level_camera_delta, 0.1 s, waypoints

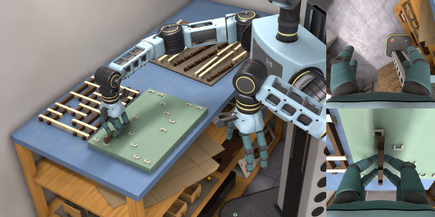R -228 1055 1294, 0 100 0, 83 0 -56, 6, tips 19 -10 130, 19 12 131, -19 11 131, -19 -11 131. L 167 825 911, 0 100 0, -30 0 96, 112, tips 19 65 131, 19 -65 131, -19 -65 131, -19 65 131. Base. Camera 1911, -3 60 80, 100 6 0

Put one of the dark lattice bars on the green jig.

R500500502500500500494t500512494i500482491m500482491r500519491 L500500500500500500500i500500500m500500500r500501500 B500500500
